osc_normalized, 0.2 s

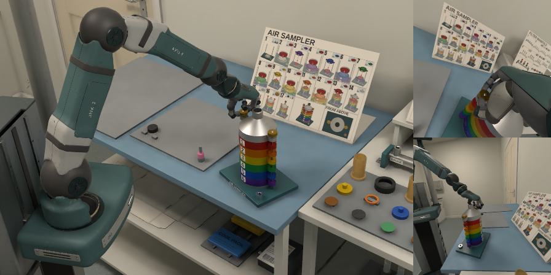R 373 478 201, -13 16 -98, 78 63 0, 8, tips 14 31 106, 18 63 107, 6 45 63. Base. Camera 657 -908 1085, -23 80 -56, 97 24 -6

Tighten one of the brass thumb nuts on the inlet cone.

[-0.003, 0.001, 0.000, 0.007, 0.003, -0.011, 0.83, -0.024, -0.095, 0.040, -0.013, 0.087, 0.043, 0.000, 0.000, 0.000, 0.000, 0.000, 0.000]
